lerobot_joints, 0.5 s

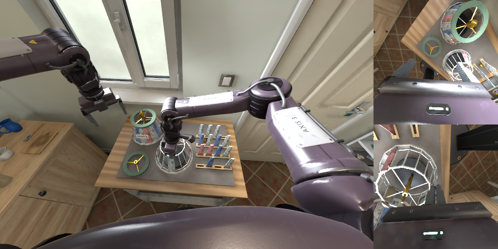R joints 88 9 -108 88 -68 10 90, 410 38 220, -17 11 -98, -97 17 19, 4. L joints 124 42 -127 90 -78 25 162, 533 283 400, 0 0 -100, 49 -87 0, 110. Torso joints 932. Base. Camera 133 -6 807, 62 -7 -78, -11 -99 0
{"right_j1.pos": 88.5, "right_j2.pos": 9.3, "right_j3.pos": -107.5, "right_j4.pos": 88.1, "right_j5.pos": -67.7, "right_j6.pos": 9.8, "right_j7.pos": 89.6, "right_grip.pos": 4, "left_j1.pos": 124.5, "left_j2.pos": 41.9, "left_j3.pos": -126.9, "left_j4.pos": 89.8, "left_j5.pos": -77.7, "left_j6.pos": 24.8, "left_j7.pos": 161.7, "left_grip.pos": 100, "t1.pos": 931.9, "forward.pos": 0.0, "left.pos": 0.0, "turn_left.pos": 0.0}

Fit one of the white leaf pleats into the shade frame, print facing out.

{"right_j1.pos": 87.5, "right_j2.pos": 7.9, "right_j3.pos": -108.4, "right_j4.pos": 85.8, "right_j5.pos": -68.0, "right_j6.pos": 10.4, "right_j7.pos": 88.7, "right_grip.pos": 0, "left_j1.pos": 124.5, "left_j2.pos": 41.9, "left_j3.pos": -126.9, "left_j4.pos": 89.8, "left_j5.pos": -77.7, "left_j6.pos": 24.8, "left_j7.pos": 161.7, "left_grip.pos": 100, "t1.pos": 931.9, "forward.pos": 0.0, "left.pos": 0.0, "turn_left.pos": 0.0}
